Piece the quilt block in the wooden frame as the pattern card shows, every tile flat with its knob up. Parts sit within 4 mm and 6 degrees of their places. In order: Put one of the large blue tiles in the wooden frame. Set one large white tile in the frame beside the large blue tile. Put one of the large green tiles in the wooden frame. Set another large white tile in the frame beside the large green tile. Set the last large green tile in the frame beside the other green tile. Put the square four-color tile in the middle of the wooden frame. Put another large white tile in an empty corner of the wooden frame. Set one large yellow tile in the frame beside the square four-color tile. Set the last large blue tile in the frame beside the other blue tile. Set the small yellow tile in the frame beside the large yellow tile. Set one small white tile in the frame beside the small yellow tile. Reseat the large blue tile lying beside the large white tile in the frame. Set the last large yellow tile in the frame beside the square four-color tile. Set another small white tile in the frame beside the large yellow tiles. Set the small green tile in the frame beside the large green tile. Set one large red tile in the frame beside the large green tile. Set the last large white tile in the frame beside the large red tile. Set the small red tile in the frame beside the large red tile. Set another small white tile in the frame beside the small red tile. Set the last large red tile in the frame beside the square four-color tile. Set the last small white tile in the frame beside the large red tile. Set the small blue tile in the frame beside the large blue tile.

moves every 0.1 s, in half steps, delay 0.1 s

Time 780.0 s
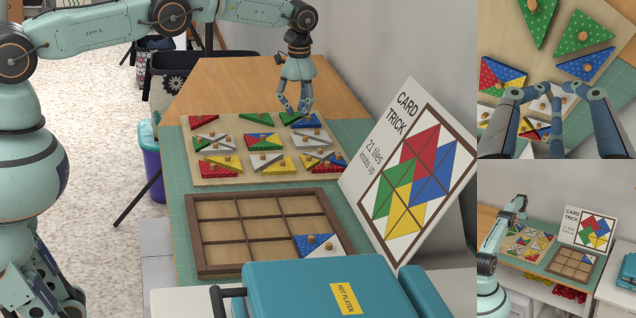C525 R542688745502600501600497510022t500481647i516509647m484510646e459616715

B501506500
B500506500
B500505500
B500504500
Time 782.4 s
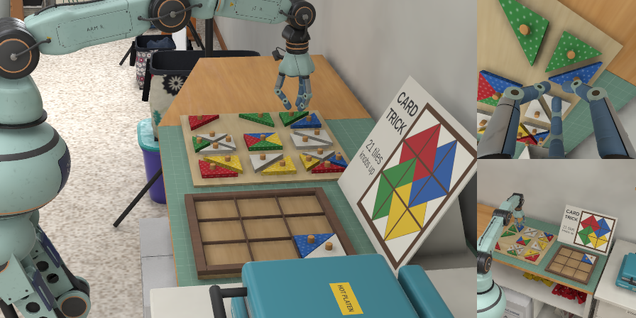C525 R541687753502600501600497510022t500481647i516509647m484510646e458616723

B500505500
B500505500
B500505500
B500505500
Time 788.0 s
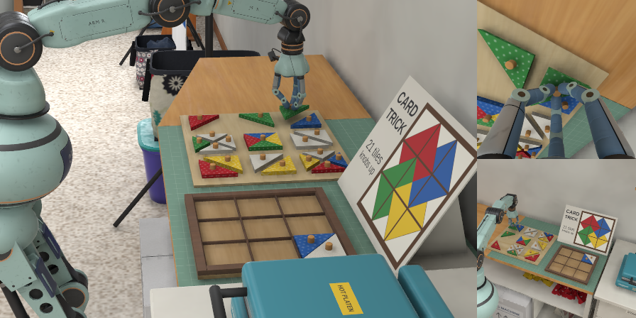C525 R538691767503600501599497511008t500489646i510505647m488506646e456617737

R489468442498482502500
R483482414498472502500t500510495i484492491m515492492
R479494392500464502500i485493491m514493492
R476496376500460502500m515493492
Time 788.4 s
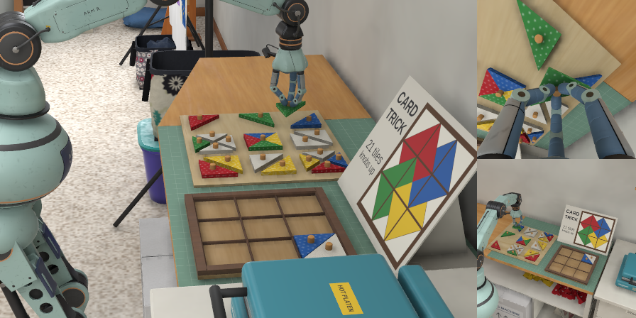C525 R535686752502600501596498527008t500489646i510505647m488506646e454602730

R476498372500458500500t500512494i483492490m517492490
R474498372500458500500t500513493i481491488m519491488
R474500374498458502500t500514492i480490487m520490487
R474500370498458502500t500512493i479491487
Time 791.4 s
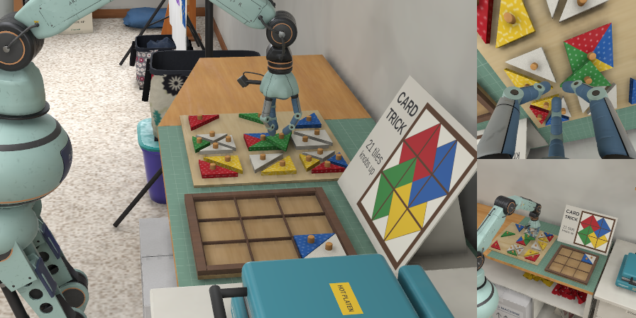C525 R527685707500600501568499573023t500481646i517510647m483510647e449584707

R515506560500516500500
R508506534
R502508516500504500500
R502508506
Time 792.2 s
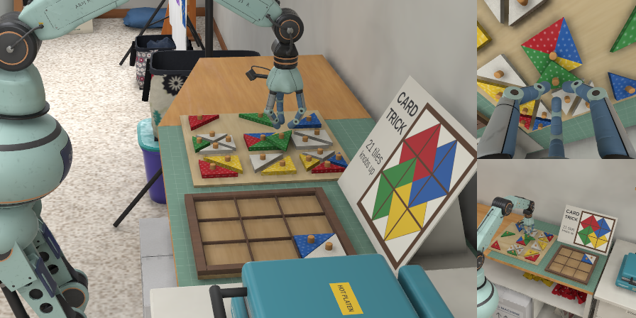C525 R531688722500600500576500565023t500481646i517510647m483510647e452589714

R498510498
R496520496
R496526496
R498530498
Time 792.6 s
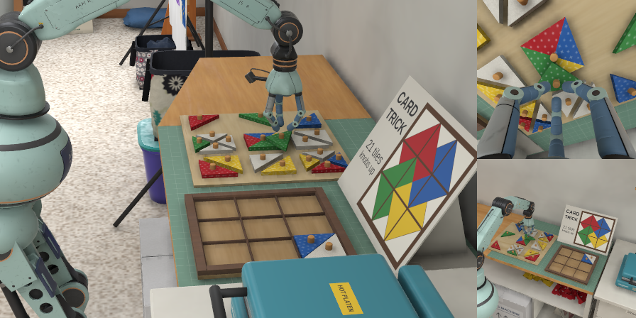C525 R530690721500600500576500565023t500481646i517510647m483510647e452590714

R500526500
R502516500t500505500i495497500m505497500
R500508500
hold
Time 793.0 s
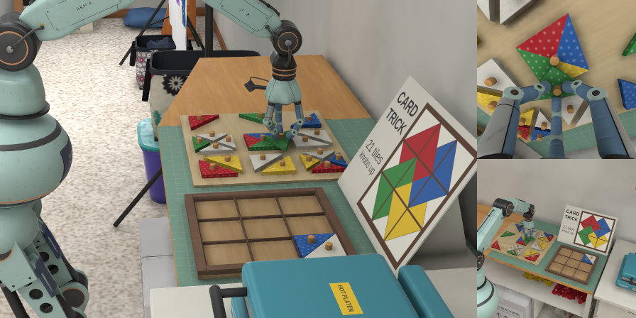C525 R530695721500600500576500565022t500481646i516509647m484509647e453592714

Rt500505500i495497500m505497500
Rt500505500i495497500m505497500
Ri499500500m505497500
Rt500503498i495497497m505497497
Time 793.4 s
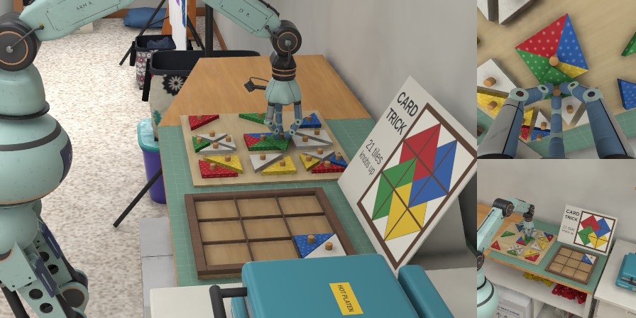C525 R530695721500600500576500565011t500487647i512507647m488507647e453592714

Rt500508495i487493492m512493492
Rt500513492i480489487m518489487
Rt500514492i480489487m519489487
R500500500m518490488
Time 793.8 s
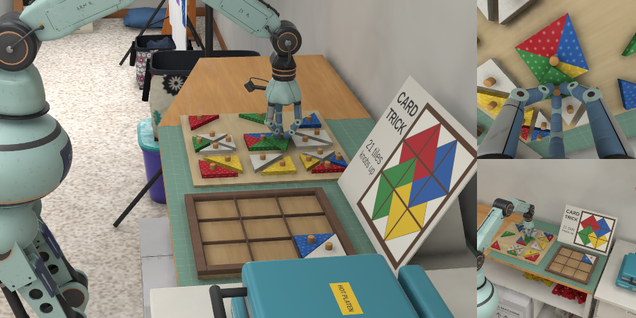C525 R530695721500600500576500565008t500488646i511506646m490506646e453592714

R500492500
R500480498
R498468494500498500500
R498462488500496500500
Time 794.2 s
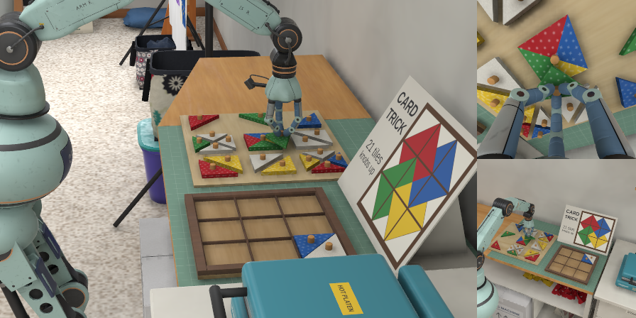C525 R530693721500600500576500565008t500488646i511506646m490506646e453591714

R494464468500488500500
R489472444500480500500
R483486416500472500500
R479496396500464502500
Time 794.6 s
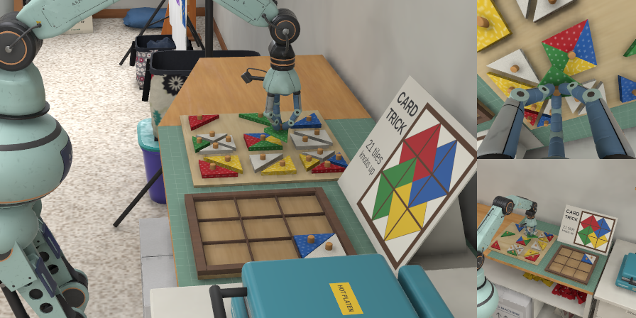C525 R528686712501600500568499573008t500488646i511506646m490506646e450586710

R477500384500458502500
R476500378500456500500
R474500376498458500500
R474500376498458500500
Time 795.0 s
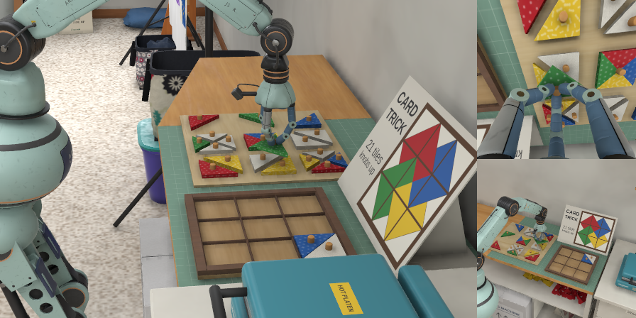C525 R523686686500600501542499591008t500488646i511506646m490506646e448582698

R476500378500456500500
R476500378500456500500
R474500378498456500500
R474500380498458500500
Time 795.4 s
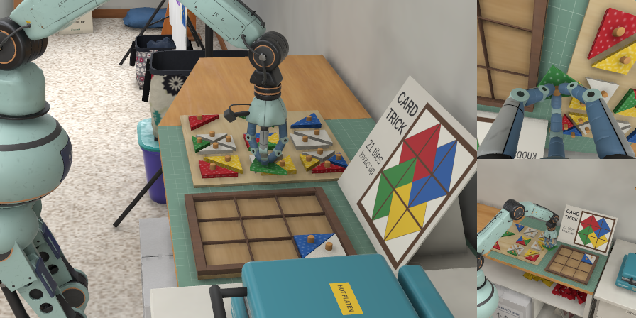C525 R517686659500600501511499599008t500488646i511506646m490506646e445582685

R477504386498460500500
R481508402498466500500
R485514422498472500500
R489518446498480500500
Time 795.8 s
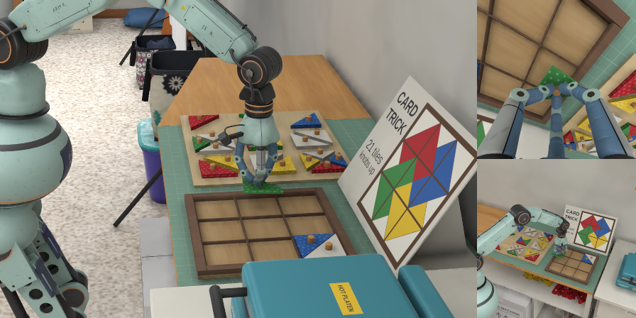C525 R512687636500600501483500599008t500488646i511506646m490506646e444585673

R494524470500488500500
R498524486500496500500
R498520496
R500512500498500500500
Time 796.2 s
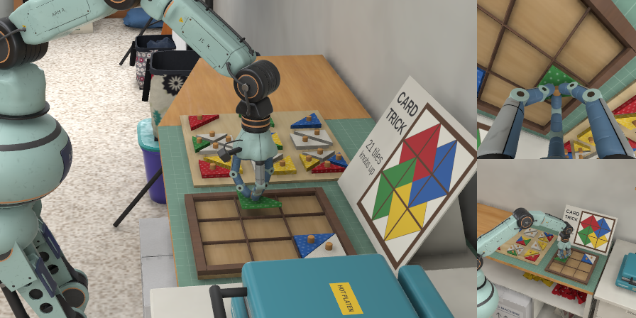C525 R511692630500600501475499597008t500488646i511506646m490506646e444590668

R500506500
R500504500
hold
hold
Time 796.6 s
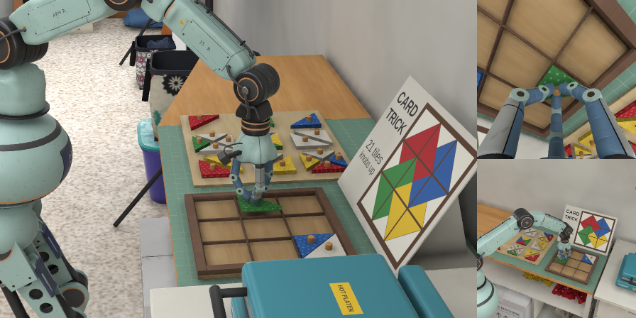C525 R511693630500600500475500597008t500488646i511506646m490506646e444590668

hold
R500502502
R500504504
R500504504
R500504504
R500508502
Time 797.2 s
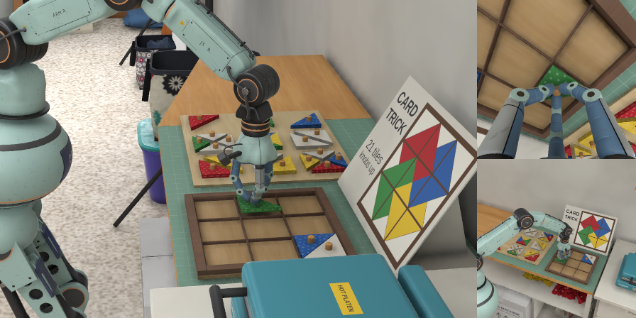C525 R511694631500600500475500597008t500488646i511506646m490506646e445590668

R500510500
R500512500
R500512500
R500510498
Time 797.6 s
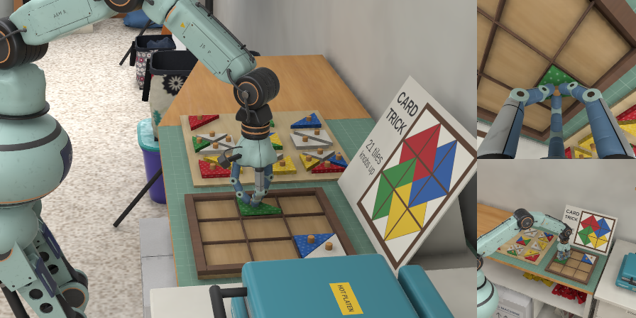C525 R511696631500600500475500597008t500488646i511506646m490506646e445591668

R500508498
R498506498
hold
hold
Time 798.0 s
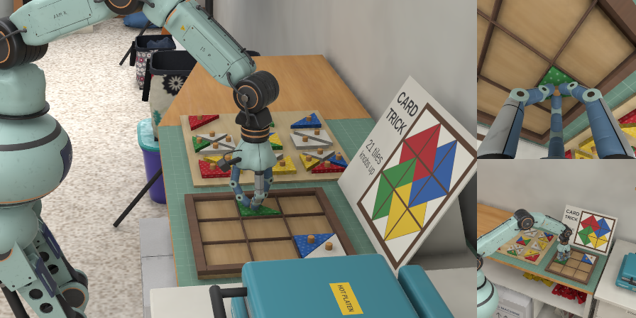C525 R511697631500600500475500597008t500488646i511506646m490506646e445592668

R500500500
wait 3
Rt500511494i484491490m516492490
R500502500t500505498i493496497m507496497
Rt500499500i501500500m499500500
Rt500497500i502501500m498501500
Rt500496500i504502500m496502500
Rt500494500i505503500m494504500
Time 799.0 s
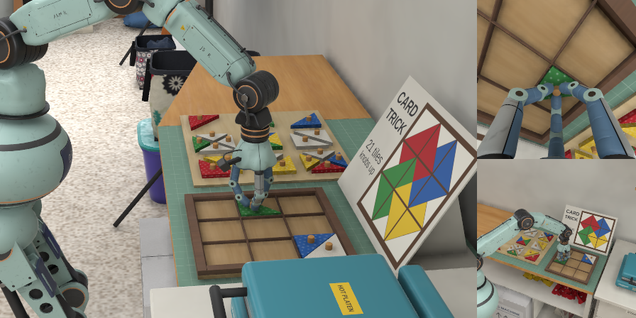C525 R511697631500600500475500597012t500486646i512507646m488506646e445592668

Ri506504500m493504500
Rt500495501m494504501
Rt500496501i504503501m495503501
Ri503502501
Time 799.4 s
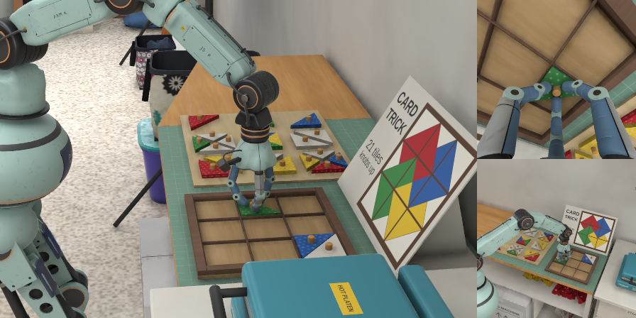C525 R511697631500600500475500597023t500481646i517510646m483510646e445592668

R500500498t500499500i501500500m499501500
R500492498t500505498i495497498m506497498
R500482500t500510496i489493495m512493495
R500470504500502500500t500514494i483490491m517490491
R500464510t500496502i502502502m497502502
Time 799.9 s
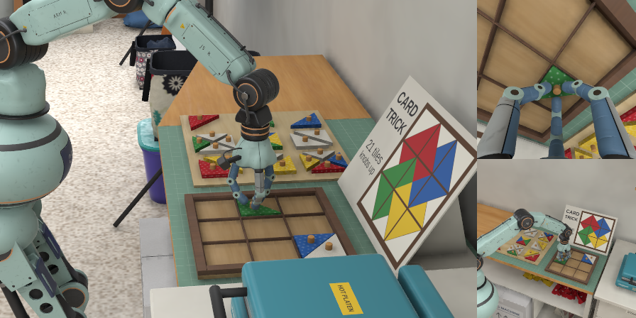C525 R511695630500600500475500597017t500484645i514508645m486508645e445591668

R504464528
R505472550
R507484578500502500500
R509494600
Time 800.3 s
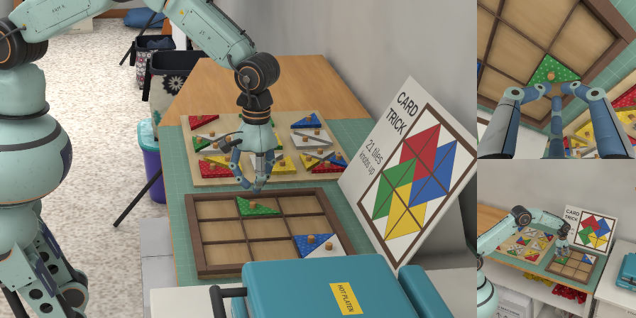C525 R512688637500600500476500597020t500481646i515509646m485509646e443585672

R511500614502502500500i501500500
R512500620502504500500
R512500622
R512500622500502500500
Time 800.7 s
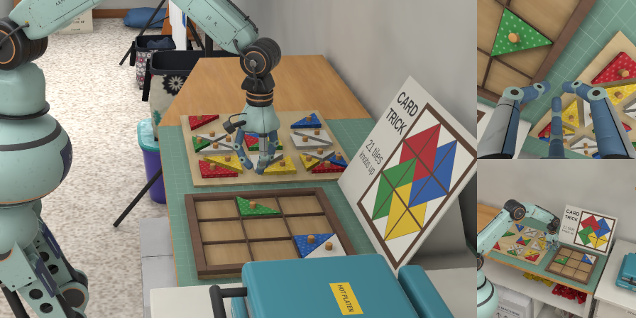C525 R514688661500600500479500598023t500480647i516510646m483510647e444580684

R509502612500504500500
R509500602
R507502582
R505504558502502500500
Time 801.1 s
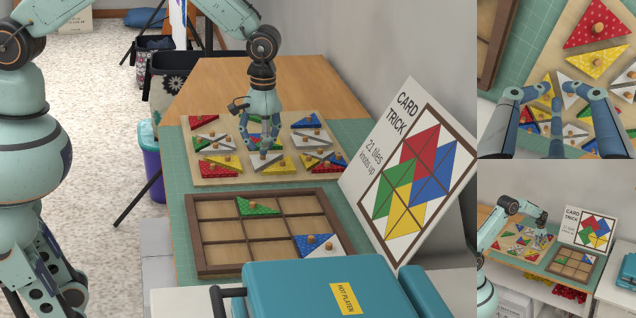C525 R516688685500600499481501598023t500480647i517510646m483510647e444577697

R504508536
R502508516
R502508506
R500508502
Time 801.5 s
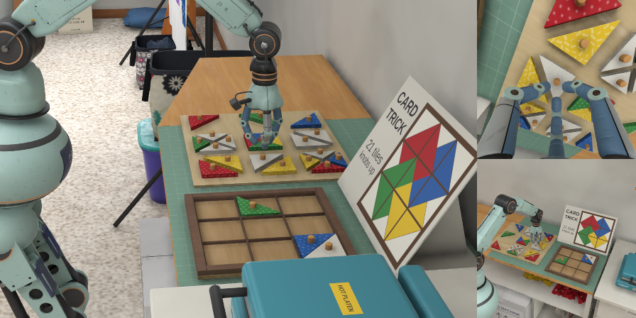C525 R517689694500600500482500598023t500480647i517510646m483510647e445578701

R500506500
R500504500
hold
hold
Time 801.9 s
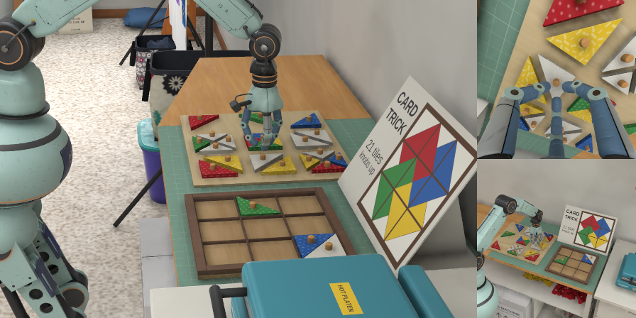C525 R517690695500600500482500598023t500480647i517510646m483510647e446579701

hold
R502508498
R502518498
R502528498
R500530500
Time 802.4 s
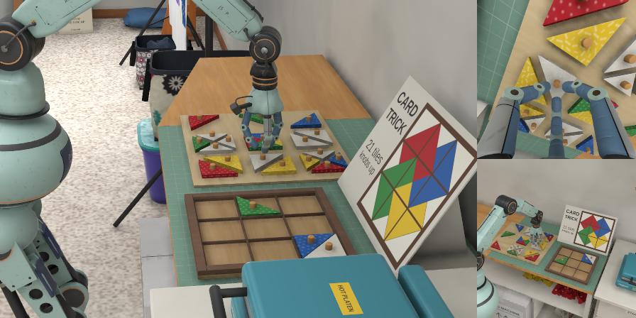C525 R517692694500600500482500598023t500480647i517510646m483510647e447580701

R500524500
R500518500t500505500i496498500m504497500
R500510500
Rt500505500i496498500m504497500
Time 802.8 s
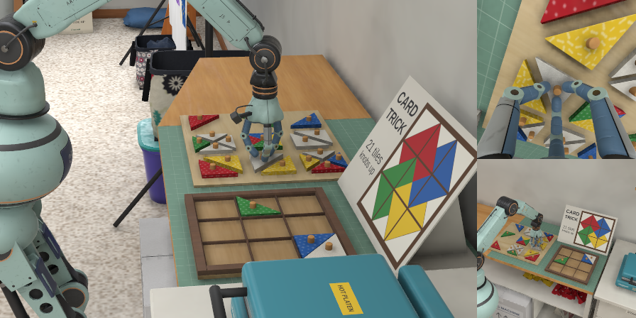C525 R518698694500600500482500598022t500481647i516509646m484510647e449583701

Rt500505500i496497500m505497500
Rt500505500i496497500m505498500
Rt500505500i500499500m505498500
Rt500501499i498499499m503499499
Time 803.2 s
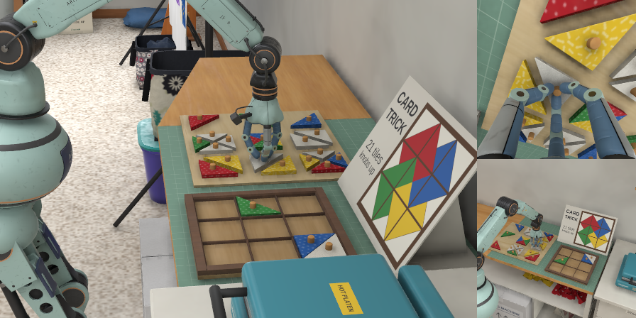C525 R518698694501600500482500598011t500487647i513507647m488507647e449583701

Rt500507496i490495494m509495494
Rt500512493i483491490m516491490
Rt500515492i480489487m519489487
R500498500
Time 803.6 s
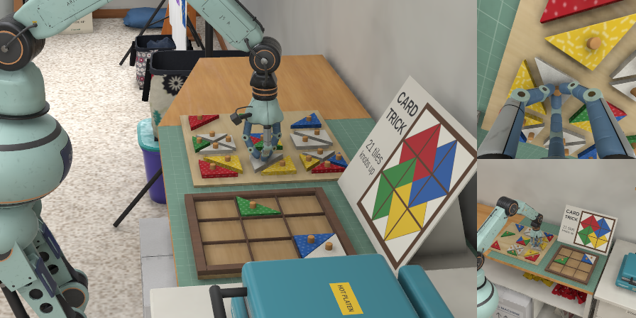C525 R518698694500600500482500598008t500489646i512506646m489506647e449583701

R500488500
R500474500
R498458496
R494450488
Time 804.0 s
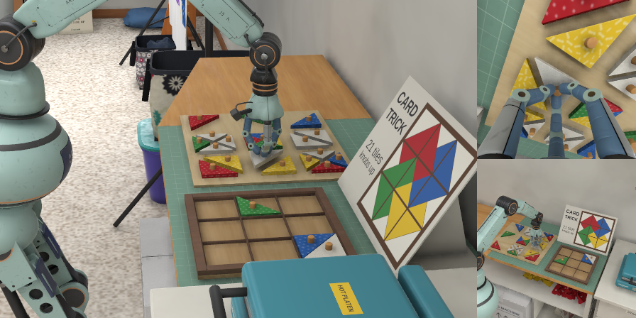C525 R517694694500600500482500598008t500489646i511506646m489506646e448581701

R486454468
R473468448500500502500
R461484422
R453494403
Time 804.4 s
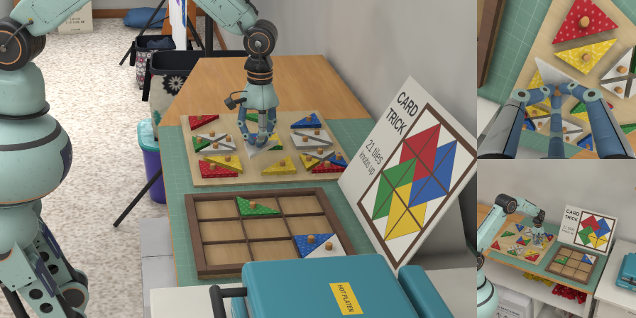C525 R513686686500600500482500598008t500489646i511506646m489506646e443575698

R447500391
R443500385
R441500387
R441500387
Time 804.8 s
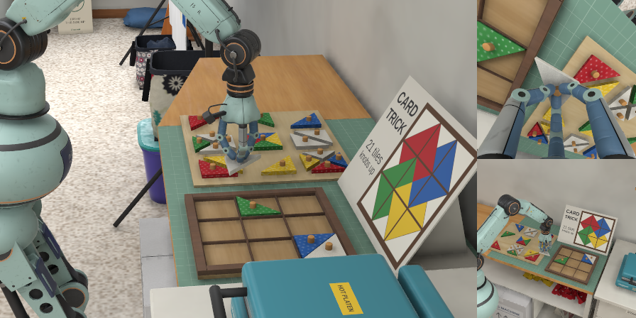C525 R501686662500600501481499598008t500489646i511506646m489506646e437571687

R447502393
R453508405
R463514428
R473518450
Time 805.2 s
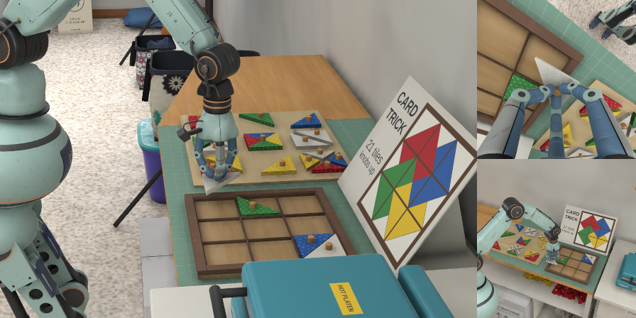C525 R490687640500600501482499598008t500489646i511506646m489505646e432570676

R486522472
R494526486
R500520496i481490488m519491487
R500510500
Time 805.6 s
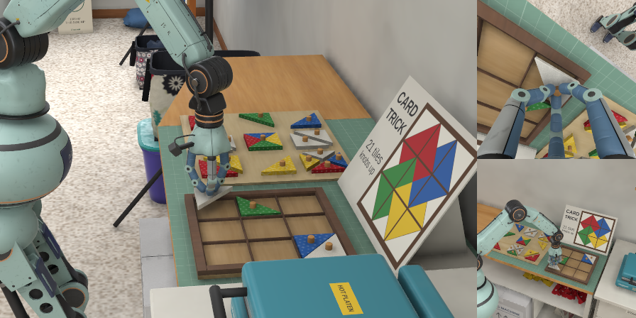C525 R487692634500600500482500598008t500489646i511506646m489506646e433572671

R500506500
R500504500
hold
hold
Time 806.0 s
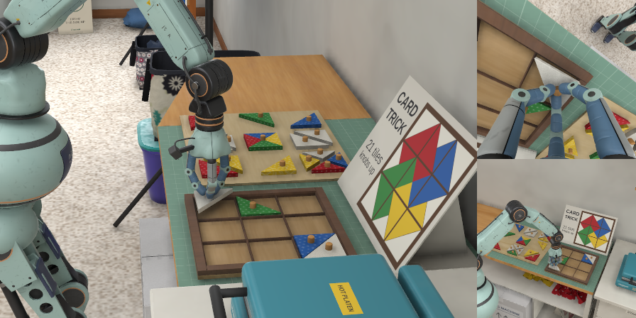C525 R487693634500600500482500598008t500489646i511506646m490506646e433573671

R500506500500502500500
R502512500500504500500
R502514500500504500500
R500512500
R500512500
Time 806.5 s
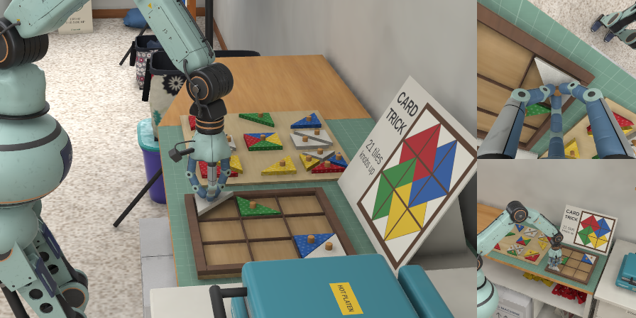C525 R487695634500600500484500599008t500489646i511506646m490506646e434574671

R500512500
R500510500
R498508502
R498506502
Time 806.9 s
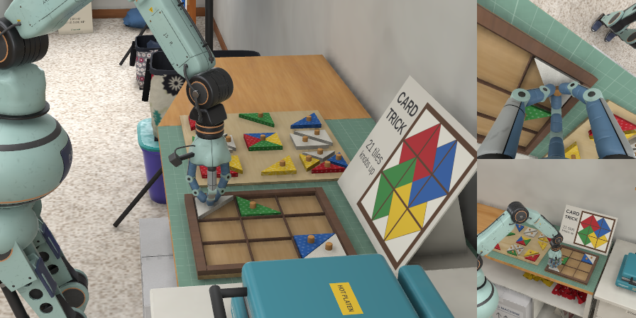C525 R487697634500600500484500599008t500489646i511506646m490506646e435576670

Ri480491488m519491488
hold
hold
R500500500
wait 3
Rt500508496i488495494m512494494
R498502500t500501499i498499499m502499499
R498504502t500498500i501501500m499501500
Rt500496500i503502500m497502500
Rt500493500i505503500m495503500
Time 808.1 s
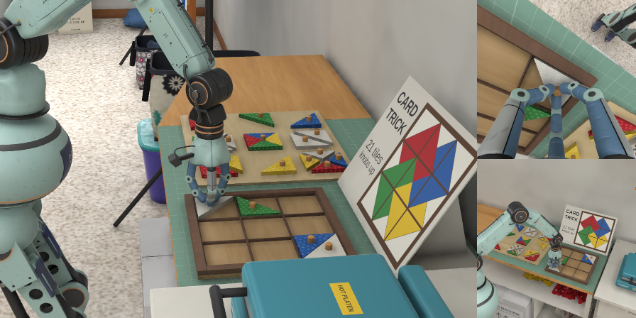C525 R487697634500600500484500599010t500488646i512507646m489506646e435576670

Rt500492500i506504500m494504500
Rt500492501i507504501m494505501
Rt500494501i506504501m494504501
Ri503502501m496503501
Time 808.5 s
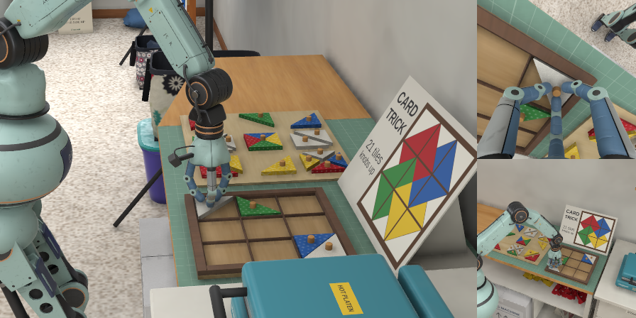C525 R487698635500600500484500599021t500482646i516509646m484509646e435576670

R500502500t500502500i497499499m503498499
R500498500t500508497i490494496m510494496
R500488500t500514494i483490491m517490491
R500476500t500512494i484491491m516491491
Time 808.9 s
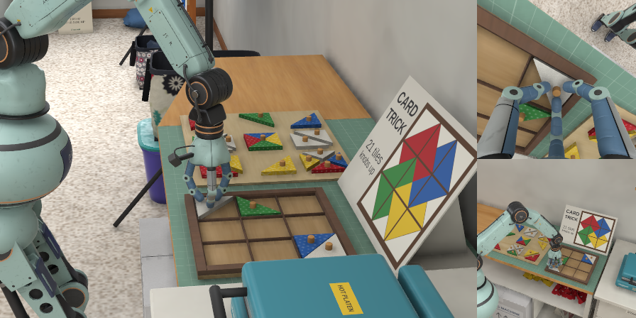C525 R487697635500600500484500599020t500482646i516509645m485509645e435575670

R500464504t500494503i506504504m493504504
R504460518
R511468540
R515478564i505503502
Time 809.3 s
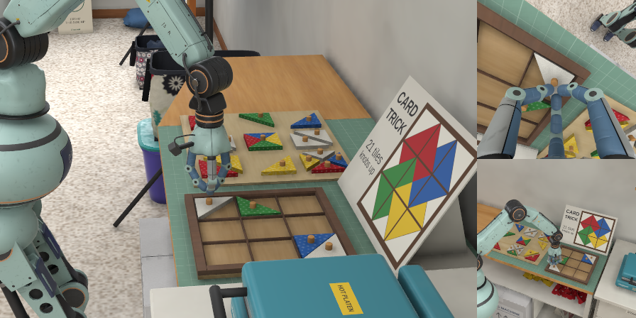C525 R487691636500600500484500599013t500484645i512507644m488506644e432572673

R521490588
R525496608
R527500616
R528500622
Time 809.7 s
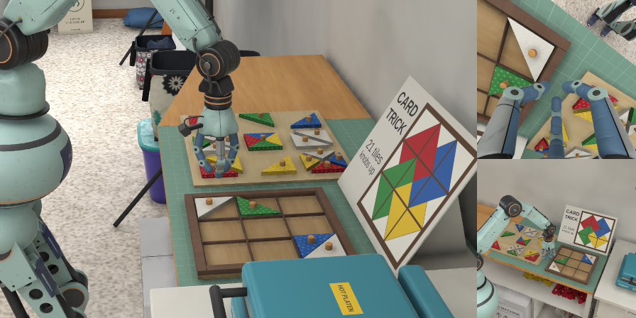C525 R492688654500600500484500599023t500480647i517510646m483509647e433568682

R530500624
R530500620
R530500620
R530500624
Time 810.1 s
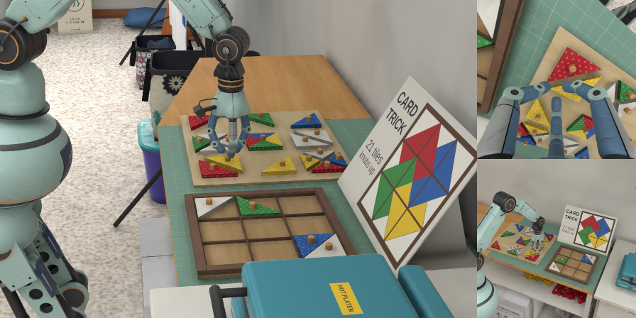C525 R498688681500600499484501599023t500480647i517510646m483509647e435567695

R530500624
R528500622
R528500620
R530500622
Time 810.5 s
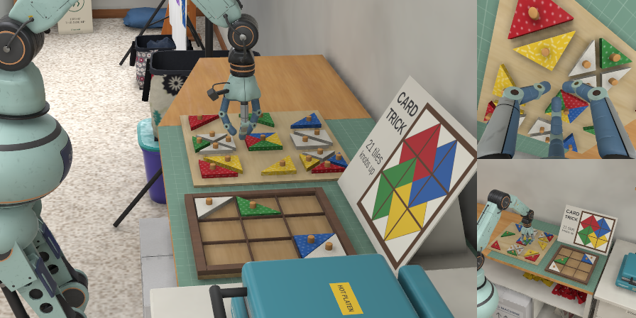C525 R504687708500600499484501599023t500480647i517510646m483509647e438569707

R528502622
R530502622
R530500622
R528500618
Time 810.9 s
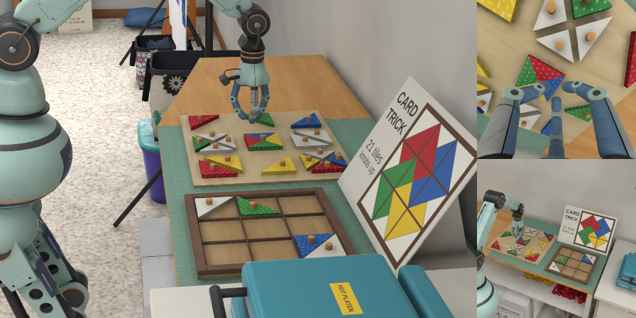C525 R511688734500600499484500599023t500480647i517510646m483509647e442575720

R523502608
R521504592
R517504568
R511506546
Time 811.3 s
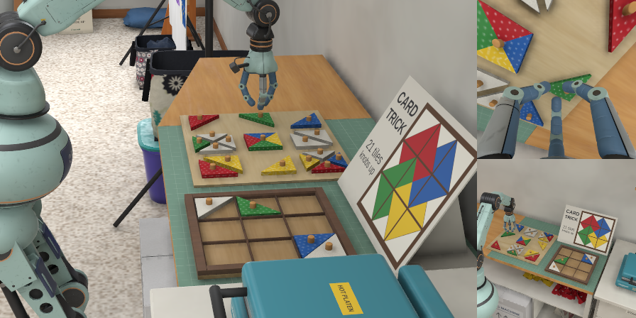C525 R517688758499600499484500599023t500480647i517510646m483509647e445584732

R506506526
R502508510
R500508502
R500508500
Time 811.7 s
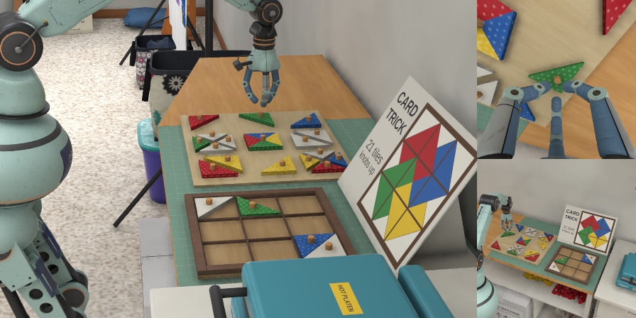C525 R518689765500600500484500599023t500480647i517510646m483509647e446588735

hold
R500504498
hold
hold
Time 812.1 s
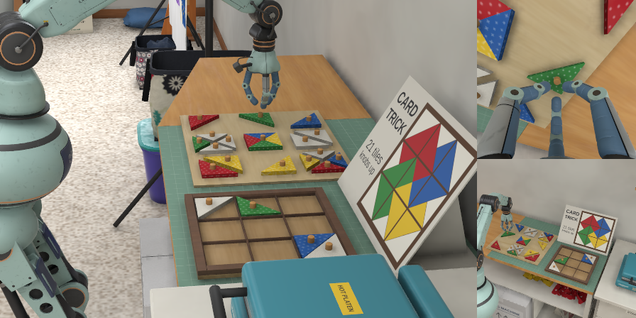C525 R518690765500600500484500599023t500480647i517510646m483509647e447589735

hold
R498508500
R496518498
R498526498
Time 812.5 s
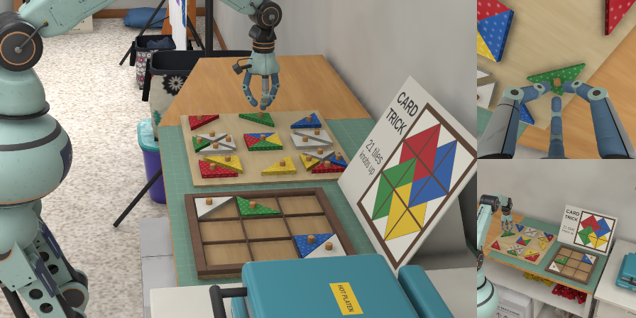C525 R518692764500600500484500599023t500480647i517510646m483509647e447589735

R498530498
R498526498
R500516500t500505500i496497500m505497500
R500508500
